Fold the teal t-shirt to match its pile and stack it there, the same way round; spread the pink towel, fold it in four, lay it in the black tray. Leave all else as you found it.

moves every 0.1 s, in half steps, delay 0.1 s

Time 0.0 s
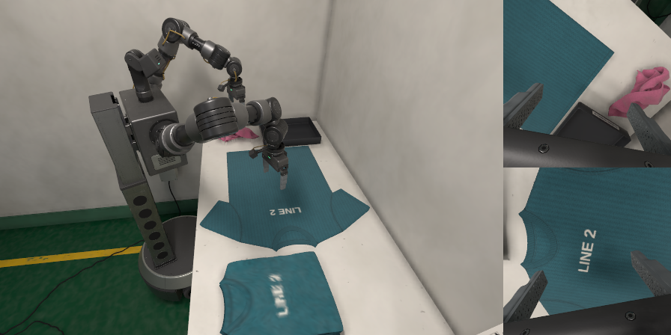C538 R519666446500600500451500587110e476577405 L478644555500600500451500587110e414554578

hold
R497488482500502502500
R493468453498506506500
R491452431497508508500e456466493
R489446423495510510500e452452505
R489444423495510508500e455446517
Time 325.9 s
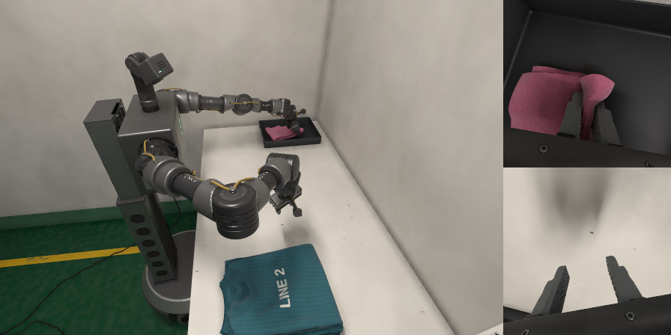C538 R528684425503594534418522448049e490607352 L568712615536586535520529406014e484641568

hold
hold
L500502502
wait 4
L500500502502500496500
L496498504504502496500
L488498505506502496500
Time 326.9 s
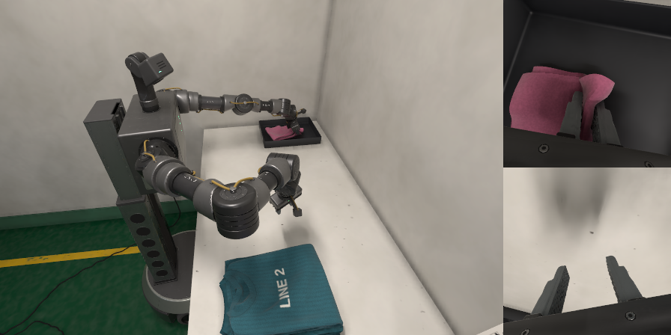C538 R528684425503594534418522448049e490607352 L568712615537586536521530407014e484639570

L492480501508504495500e476454585
L496464498511504491500e470460582
L498458498511504491500e471472566
L494466498513504491500e472474556
L492472497511504491500e477476545
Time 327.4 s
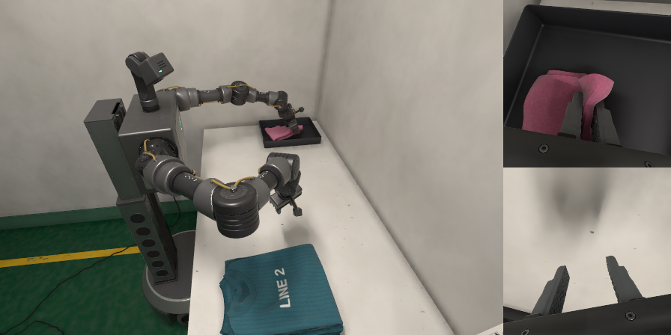C538 R528684425503594534418522448049e490607352 L567706615543580541520536409013e478630588

L492472499511506491500
L488474499511506491500
L486474499511506491500
L486472497511506489500
L486474497509506491500
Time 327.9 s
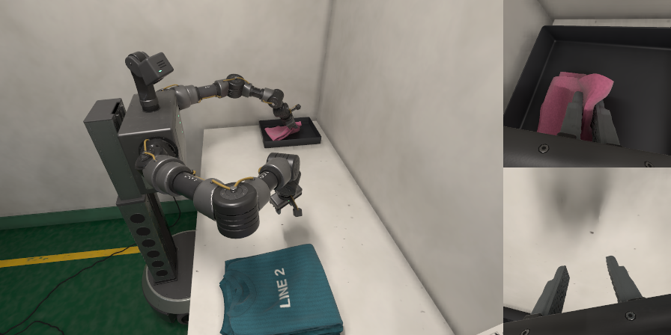C538 R528684425503594534418522448049e490606352 L564699615552572546519543412013e472625598

L484472497511506491500
L484472499511506491490
L484474499511506491500
L488478497507504492500
L492484497506502494494
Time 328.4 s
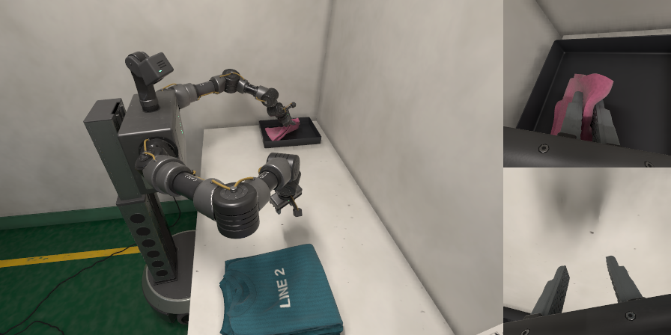C538 R528684425503594534418522448049e490606352 L560692614560563549518549415012e466621605

L496492498504502496494
L498498500502502498494
L498500502500500500500
hold
L500500500
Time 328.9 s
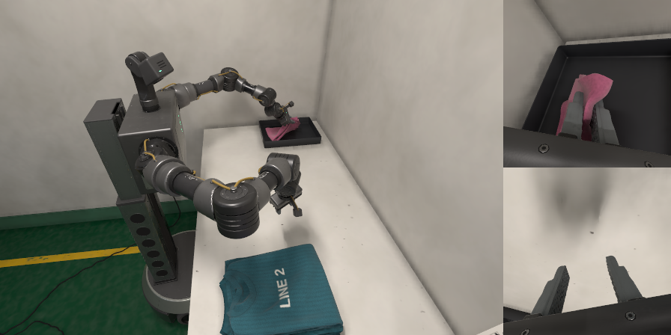C538 R528684425503594534418522448049e490606352 L560691614562561549519550415012e466620606

hold
hold
hold
L494492500502502498500
L490486497504502498500
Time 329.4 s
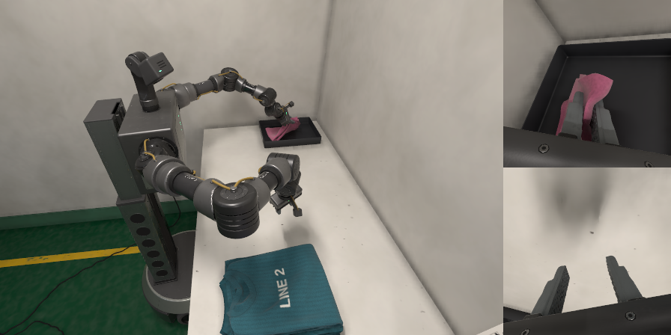C538 R528684425503594534418522448049e490606352 L559691614562561549518550415012e465620606

L486480497504502496500
L484478495504502496500
L484476495504502496500
L484476495504504496500
L484476495504504496500
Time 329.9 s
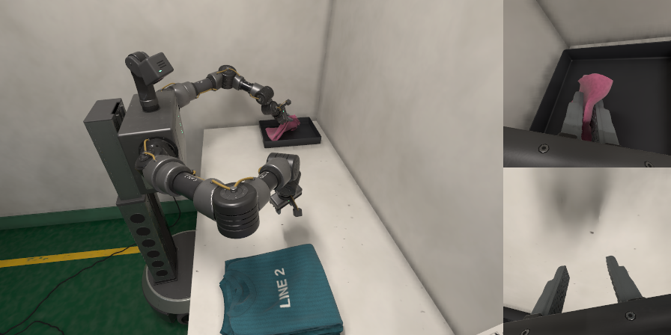C538 R528684425503594534418522448049e490606352 L556686613565557550518552416012e462617609

L482476497504504496500
L484478497502502496500
L486484497502502496500
L492490497
hold
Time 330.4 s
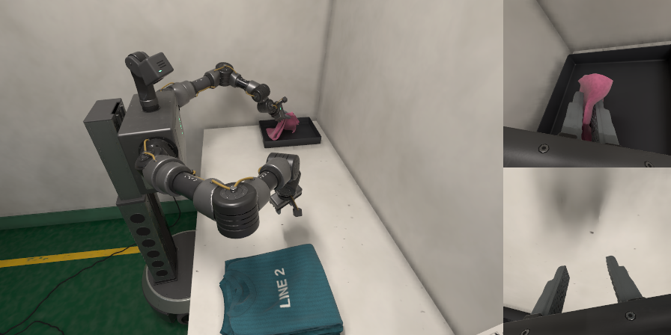C538 R528684425503594534418522448049e490606352 L552681612568554549518553417011e459615612

hold
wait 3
L496494500
L490490499
L486486499502500498500
L482486499
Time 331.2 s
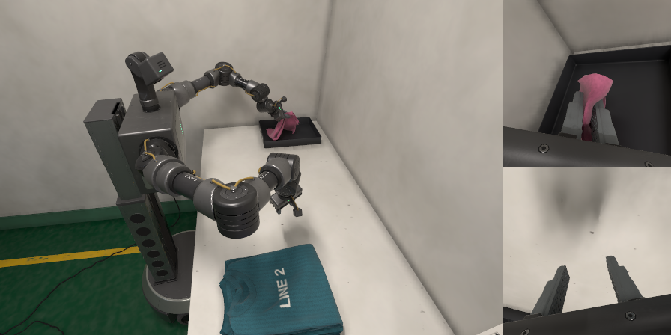C538 R528684425503594534418522448049e490606352 L551680612568554549518553417011e458614613

L482484501502502498500
L482484501
L482484501500502498500
L484484499
L486486499
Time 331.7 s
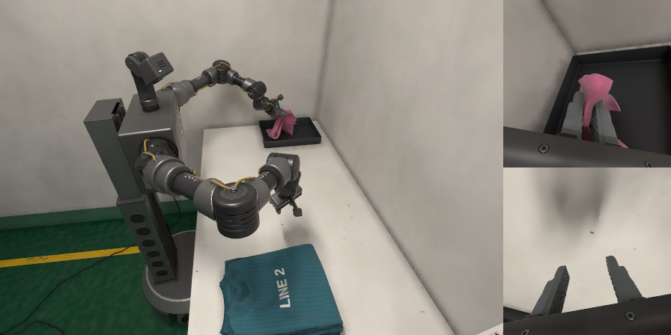C538 R528684425503594534418522448049e490606352 L547676612570553549518553417011e454613616

L488488499502500498500
L492494499
hold
hold
hold
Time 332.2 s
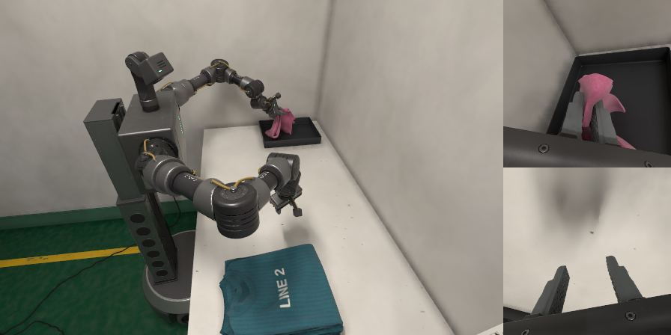C538 R528684425503594534418522448049e490606352 L545674611570552549518553417011e453612617

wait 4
R505484518508502499500
R509466541516506497500
R512452559524508494500
R513444567528510494500
R515440569530510494500
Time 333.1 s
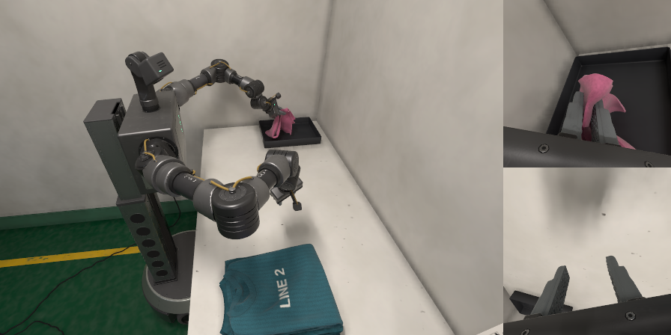C538 R530676435508588547416532455049e489607352 L545674611570552549518553417011e453612617

R515440569530510494500
R515440569530510494500
R517438571531510492500
R517438569531510492500
R515440567530508494500e506502506
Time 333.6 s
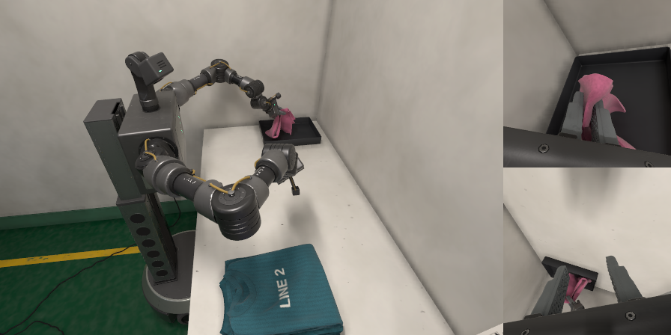C538 R534661452518573566415546473049e490608352 L545674611570552549518553417011e453612617

R514446561528508494500 Le502492496
R513454551522508496500
R506472530514504497500 L500496500
hold
R500498500
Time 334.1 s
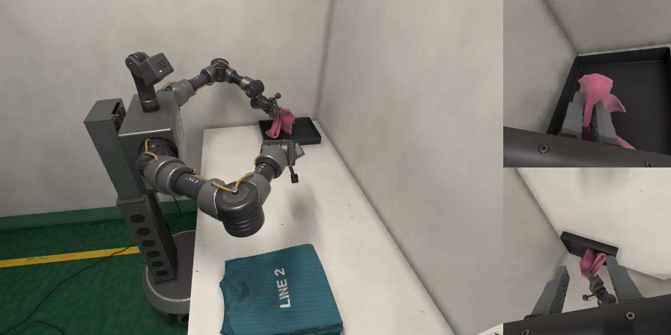C538 R537652463523561576416552484049e492608354 L545674612570552549518553417011e453611617

hold
hold
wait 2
L500500504500500502500
L501500510500498502500
L505500516500494504500
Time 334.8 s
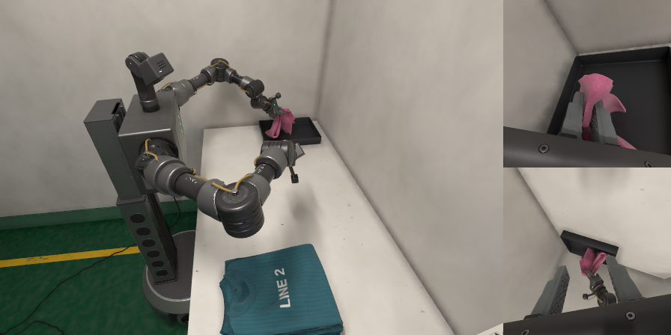C538 R537651462523561576416552484049e492608354 L545674612569553549518553417011e453611617

L505502520500492504500
L506500522500492504500
L506500522502492504500
L506500522502492506500
L504500522500492506500
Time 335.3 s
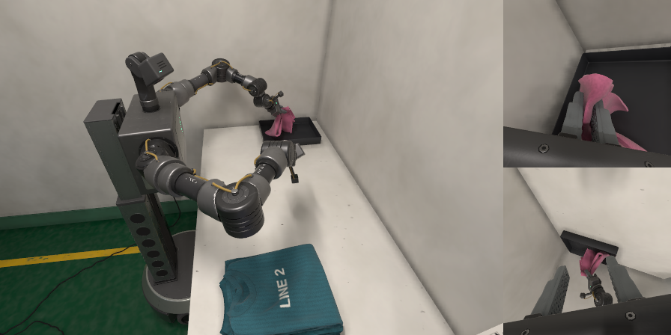C538 R537651463523561576416552484049e492608354 L547675618564555553522554418011e455611615

L504500522500492504500
L506500522500494504500
L506500522500492504500
L506500524500492504500
L504500522500492504500
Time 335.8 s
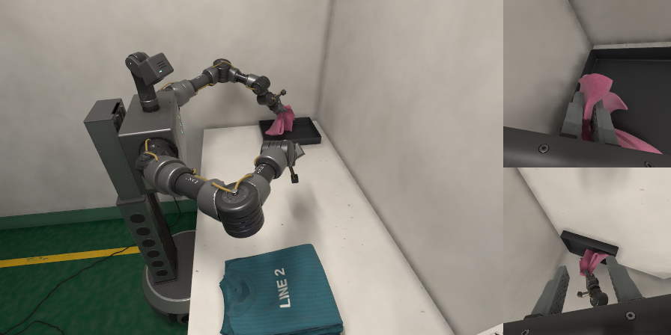C538 R537651463523561576416552484049e492608354 L548675623558558557525554419011e457611613

L504500522502492504500
L505500518500494504500
L503500514500494504500
L501500508
hold
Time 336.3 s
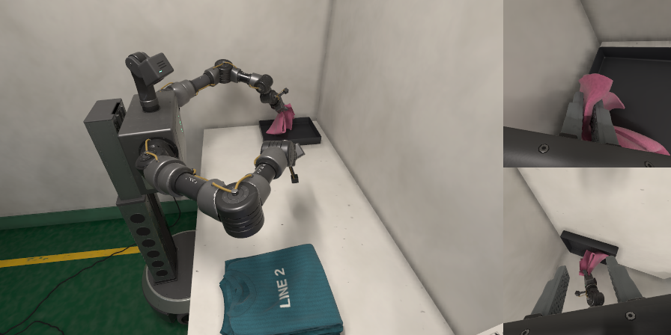C538 R537652463523561576416552484049e492608354 L549675627554561559526554420011e459611611

hold
hold
hold
hold
hold
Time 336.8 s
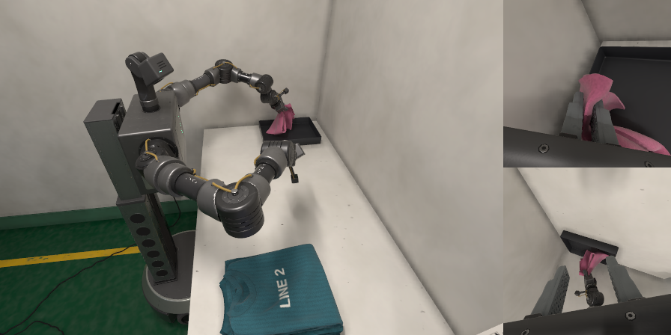C538 R537651463523561576416552484049e492608354 L549675628554560559526554420011e459611611

L500502500
L502506500
L504512498
L504516496
L504518494
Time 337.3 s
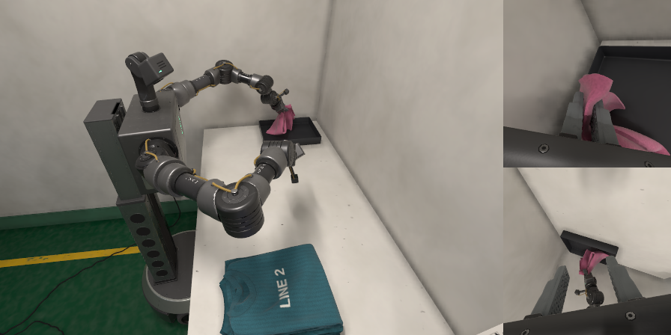C538 R537651462523561576416552484049e492608354 L550677627553561559527554420011e460612611

L505518492502502500500
L507514486
L505510482500504500500
L505506478
L506504476500504500500
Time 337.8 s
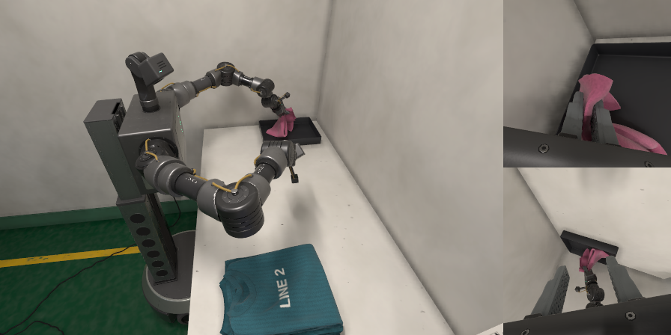C538 R537652462523561576416552484049e492608354 L551681624555560558525554420011e462614609

L506504474500504500500
L506502474500506500500
L506502474
L508502474500504500500
L508504474502504500500
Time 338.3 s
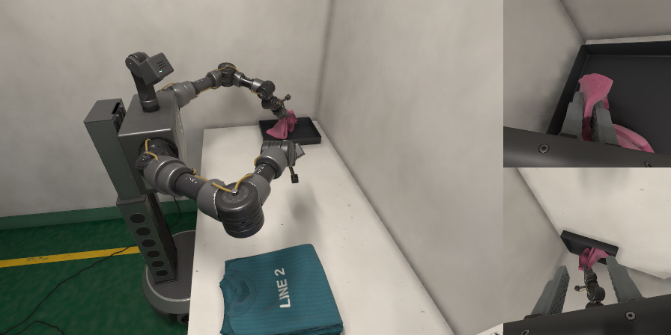C538 R537651463523561576416552484049e492608354 L553682618557561556522554419011e464615607

L506504474502506500500
L506504474500506500500
L506504474500506500500
L506506474500506500500
L506506474500506500500
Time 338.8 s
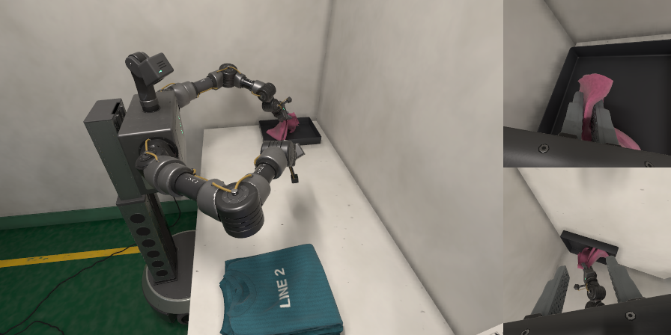C538 R537651463523561576416552484049e492608354 L555683611560560553518555418011e465615606

L506506476500506500500
L503504478
L503504484500504500500
L503502490
L500502494
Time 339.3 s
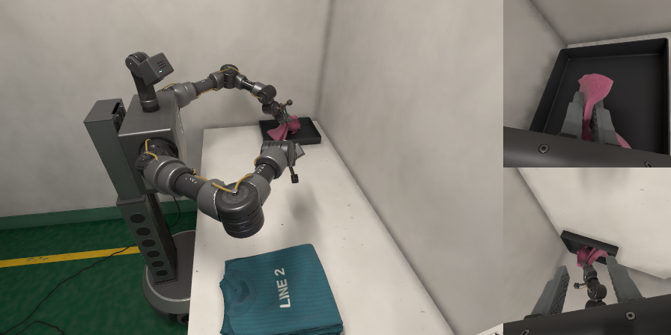C538 R537651462523561576416552484049e492608354 L556684607561560551516554417011e466616604

hold
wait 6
L502500504
L505500508e500494498
L509502515
L513502519498500500500
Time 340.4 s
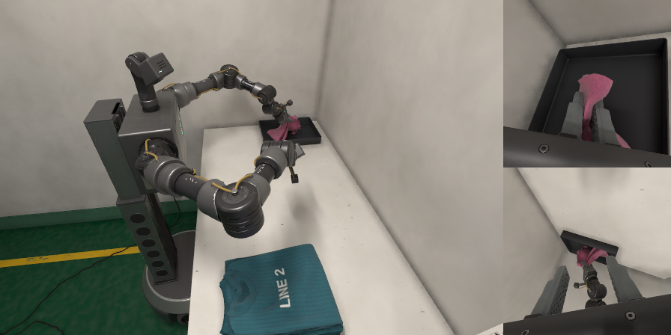C538 R537652462523561576416552484049e492608354 L557684607561560551516554417011e467616604

L516506525
L520506531496498500500
L522508534496498500500
L522506534496498500500
L522508532496500500500
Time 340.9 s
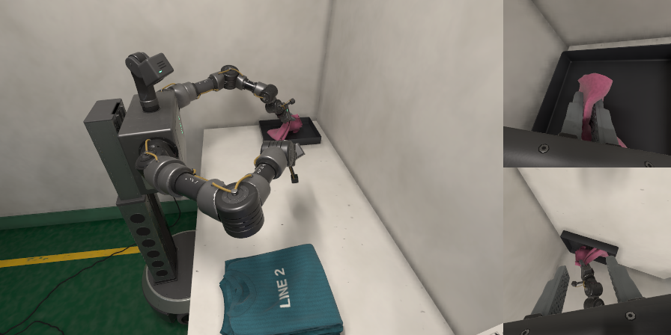C538 R537651463523561576416552484049e492608354 L561686614560562550517552416011e467618604

L522508530496498500500
L524512526496498500500
L527516520494498500500
L527520514494500500500
L527522510494500500500
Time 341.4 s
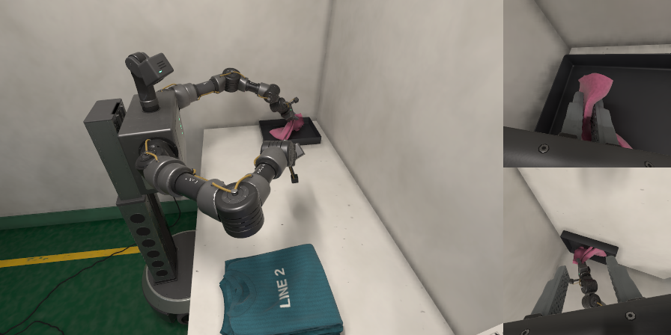C538 R537651462523561576416552484049e492608354 L567689621560564549519549415011e470622600

L527524510494500502500
L528524508492498501500
L524524502490498501500
L520522493490500499500
L517522485488500499500
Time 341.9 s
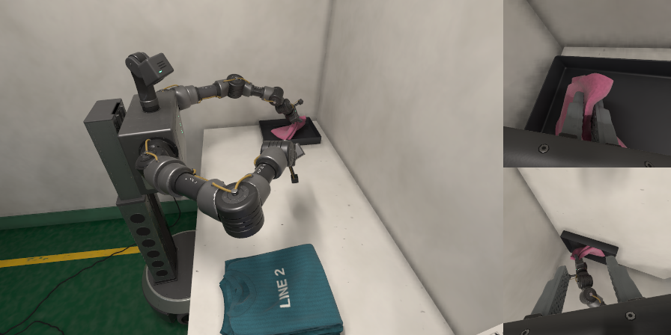C538 R537652462523561576416552484049e492608354 L574695622558567546519543412011e475628593

L513522481486498499500
L512524477484498501500
L510524477484498501500
L510524477484500499500
L505524480486500499500
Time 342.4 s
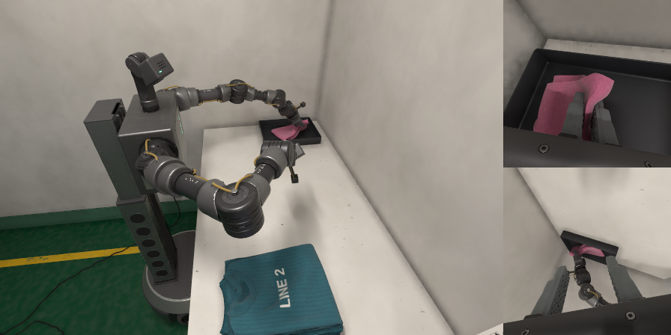C538 R537652462523561576416552484049e492608354 L577701617558572538520533408011e478633587

L503522484484500499500
L503520484484498499500
L501520486484498499500
L501520486486500499500
L501516488486500499500
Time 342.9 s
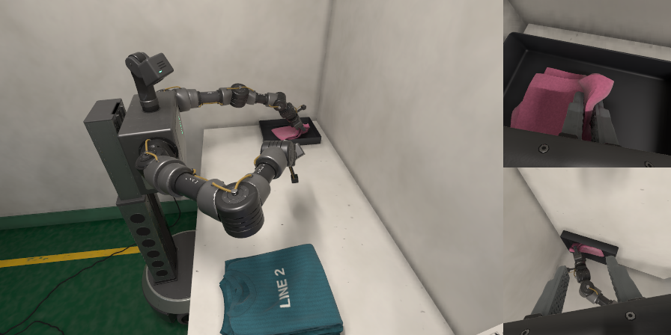C538 R537652462523561576416552484049e492608354 L578707613558576529521521404011e479636585

L501514490488500499500
L501512492492500499500
L500508494494500500500
hold
hold
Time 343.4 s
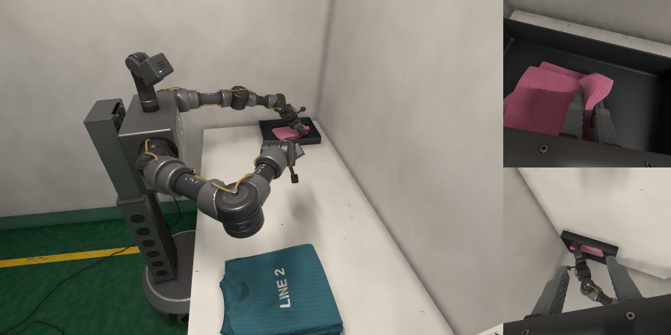C538 R537651462523561576416552484049e492608354 L578710611558578524521514403011e479638583

hold
L500500498498500500507
L500498496498500500510
L500496494
L500494496498500500513
L500496496
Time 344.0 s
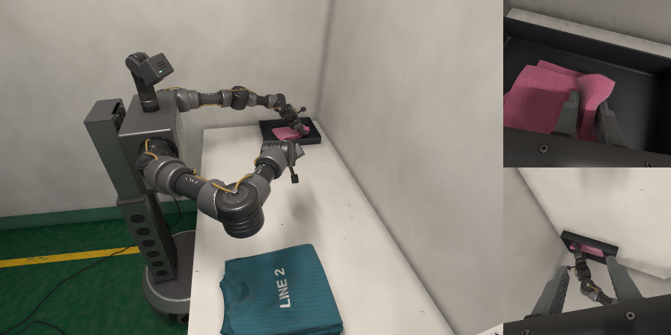C538 R537652462523561576416552484049e492608354 L578709611558578523521513403028e479638584

L500496496498500500512
L501496492498500500500
L500496494498500500509
L500496496498500500500
L500496498
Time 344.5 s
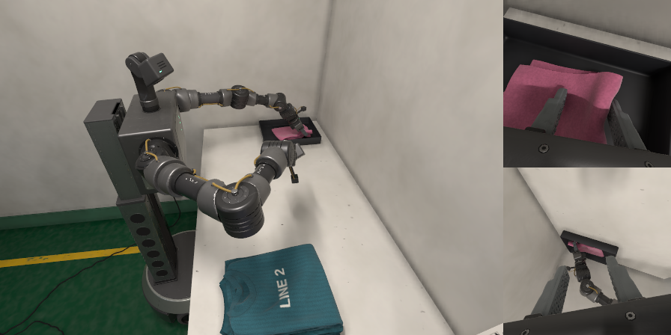C538 R537651462523561576416552484049e492608354 L579708609558578522521511403055e479637584

L498492498498498500500
L494488498498496500500
L490478499498494502500
L488468499498492502504
L484456499496488502500
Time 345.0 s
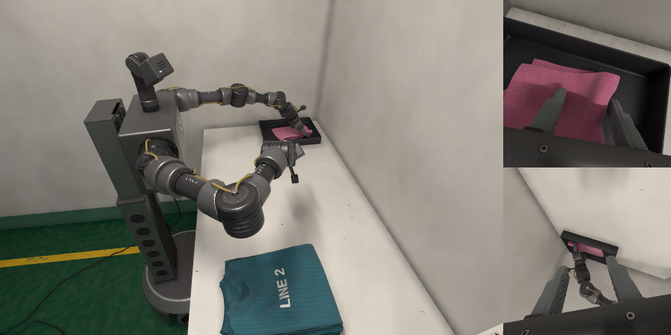C538 R537652463523561576416552484049e492608354 L578705609557579522524510403055e478633587

L480452497494484504505
L476448498492480505500
L474452496490480505500
L472464500488478503500
L472480500486476503500
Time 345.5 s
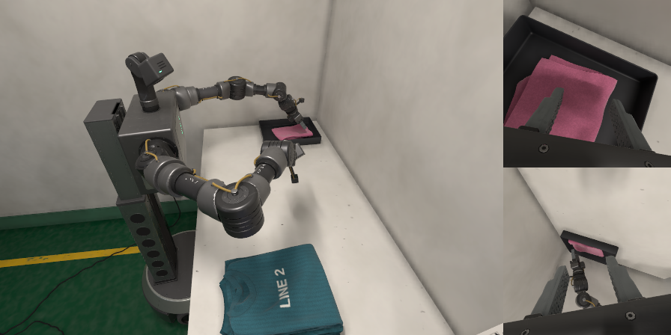C538 R537652462523561576416552484049e492608354 L572693608551582525538505408060e476625592

L474492500484476503500
L476498500484476501500
L476498500484476501500
L474498500482476501503
L474498500482476501500
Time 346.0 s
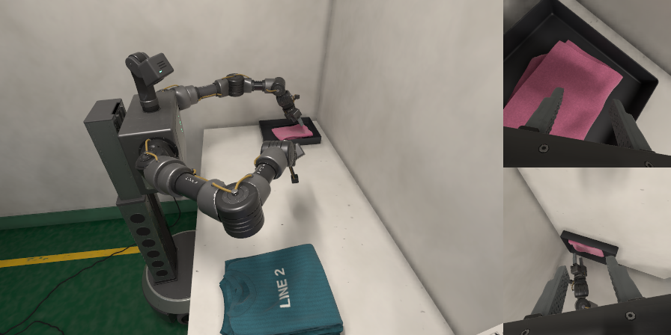C538 R537652462523561576416552484049e492608354 L566692608545586524556493418060e474624595

L474498500482476501500
L476498500484476501500
L476498500484476503500
L476498498484476503500
L476496498482476501500
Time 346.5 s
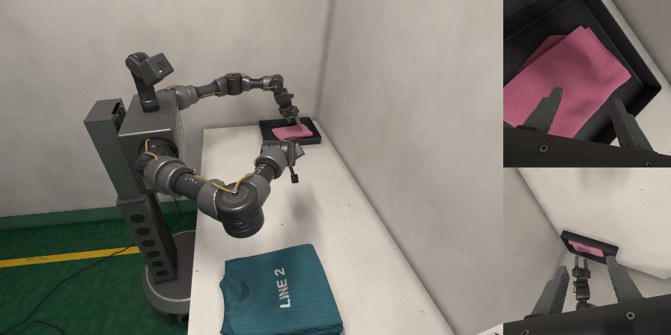C538 R537651462523561576416552484049e492608354 L560691608540589520572483433063e472624598

L476496500482476501500
L474498500484476501500
L476498500484476501500
L476498500484478501500
L476496498482478501500
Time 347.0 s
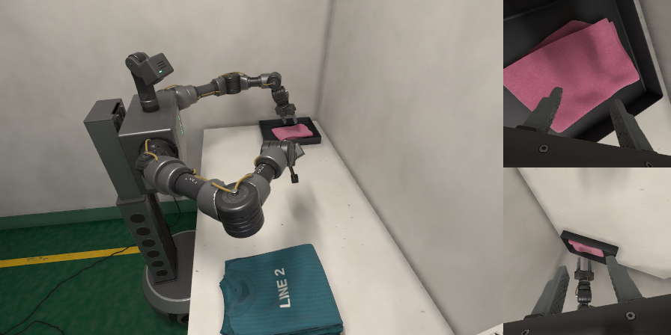C538 R537651462523561576416552484049e492608354 L554690608536592515584475452063e469625602

L476498498482476501500
L476500500484474503500
L476504500486474503500e491496511
Re500500500 L478510501488474503500e491492509
L478512501490474503500e493496510
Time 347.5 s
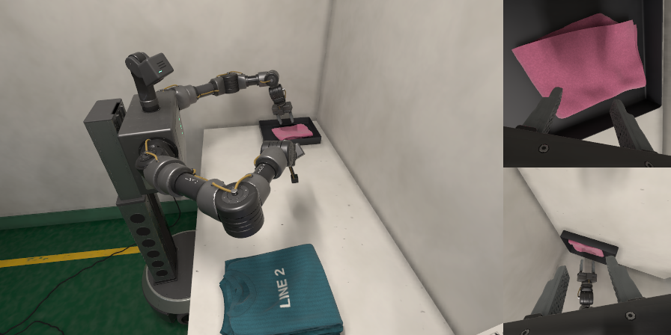C538 R537651463523561576416552484049e492608354 L548691608532594509592471475063e466624606

L478516501492472505500e500496504
L478516499492472505500e500498502
Re500496502 L480516499492474505500e500494500
Re500498502 L478516501492474505500e500494500
Re500502502 L478516501492472505500e500492500
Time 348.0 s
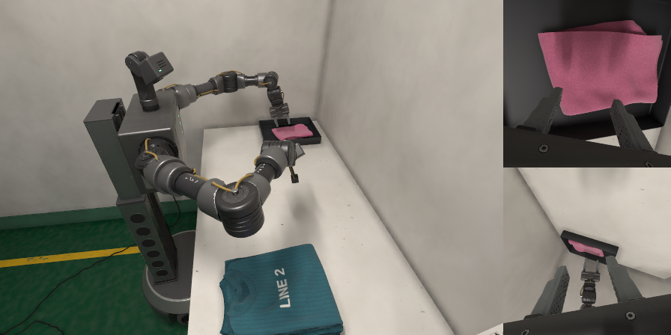C538 R537652462523561576416552484049e492608354 L543695608526596509596474499063e465624606

L480516501492472505500e500492502
L480518501494472506500e500492502
L480516501494474506500e500496502
Re500502500 L480514499494476506500e498494502
L482512499494478504500e496492504
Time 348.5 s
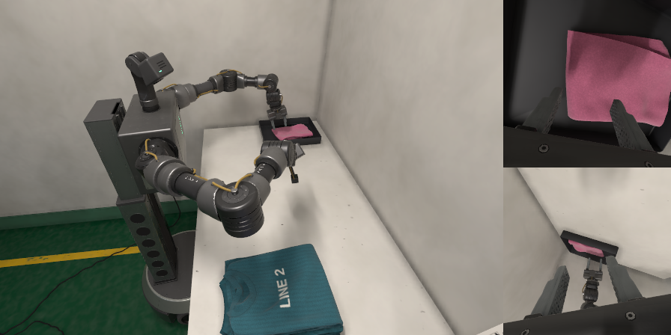C538 R537652462523561576416552484049e492608354 L538699608520598508595479523063e465622607

L486510501494482504500e498492502
L488508501496486504500e500494500
L494504500496490502500e502492496
L494504500498494502500
L496502500
